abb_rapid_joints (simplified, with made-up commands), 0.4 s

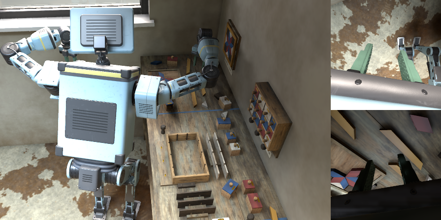R joints 126 62 -79 78 -85 109 36, 529 -465 124, -8 8 -99, -31 -95 -5, 44. L joints -36 112 81 122 105 -97 40, 415 319 114, -1 -1 -100, -25 -97 1, 49. Torso joints 351. Base. Camera -1088 -492 1211, 73 10 -68, 16 -99 2
T_ROB_R: MoveAbsJ [126.4,62.2,-78.7,77.8,-85.0,109.4,35.6], v10, fine, tool0;
T_ROB_R: g_MoveTo 44.5;
T_ROB_L: MoveAbsJ [-35.6,112.0,81.4,122.0,105.0,-96.6,39.8], v10, fine, tool0;
T_ROB_L: g_MoveTo 49.4;
Set_torso [351.3];
Set_base [0.0,0.0,0.0];

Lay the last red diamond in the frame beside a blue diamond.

T_ROB_R: MoveAbsJ [123.9,67.7,-81.7,72.1,-91.9,101.5,1.3], v300, fine, tool0;
T_ROB_L: MoveAbsJ [-35.7,112.0,81.4,121.9,104.9,-96.5,39.8], v10, fine, tool0;
Set_base [0.1,0.1,0.0];
